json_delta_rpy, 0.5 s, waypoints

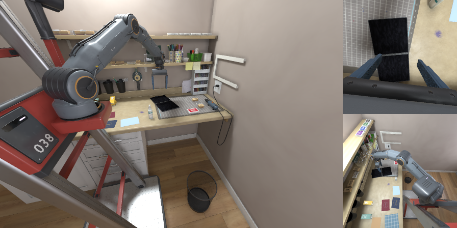R 406 624 976, -4 -6 -100, -100 -2 4, 111. Camera 262 -495 1351, 19 84 -51, 97 -22 -1

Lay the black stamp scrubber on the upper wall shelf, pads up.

{"arm": {"position": {"x": 23.0, "y": 35.7, "z": -88.7}, "rotation": {"roll": 3.6, "pitch": -2.1, "yaw": 9.5}}}
